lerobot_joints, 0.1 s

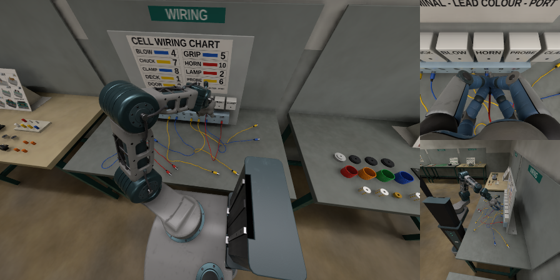R joints 25 97 12 109 -21 23 117, 44 -544 209, 0 -63 -78, -70 56 -44, 6, tips 0 -10 154, 7 0 154, 0 15 156, -14 0 156. Torso joints 590. Base. Head -83 52. Camera -51 88 736, 7 -62 -78, -99 -12 0
{"j1.pos": 25.2, "j2.pos": 97.2, "j3.pos": 12.5, "j4.pos": 109.2, "j5.pos": -21.1, "j6.pos": 22.7, "j7.pos": 117.4, "grip.pos": 4, "thumb_x.pos": 0.0, "thumb_y.pos": -9.7, "thumb_z.pos": 154.1, "index_x.pos": 7.3, "index_y.pos": 0.0, "index_z.pos": 153.6, "middle_x.pos": 0.0, "middle_y.pos": 15.1, "middle_z.pos": 155.7, "ring_x.pos": -14.4, "ring_y.pos": 0.0, "ring_z.pos": 155.6, "t1.pos": 590.3, "forward.pos": 0.0, "left.pos": 0.0, "turn_left.pos": 0.0, "pan.pos": -83.1, "tilt.pos": 51.7}

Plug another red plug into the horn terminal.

{"j1.pos": 21.0, "j2.pos": 100.4, "j3.pos": 16.8, "j4.pos": 104.7, "j5.pos": -21.3, "j6.pos": 22.4, "j7.pos": 117.7, "grip.pos": 0, "thumb_x.pos": 0.0, "thumb_y.pos": 6.5, "thumb_z.pos": 143.5, "index_x.pos": -17.6, "index_y.pos": 0.0, "index_z.pos": 135.0, "middle_x.pos": 0.0, "middle_y.pos": -15.1, "middle_z.pos": 134.8, "ring_x.pos": 15.5, "ring_y.pos": 0.0, "ring_z.pos": 135.0, "t1.pos": 591.6, "forward.pos": -0.1, "left.pos": -0.1, "turn_left.pos": 0.0, "pan.pos": -83.1, "tilt.pos": 51.7}
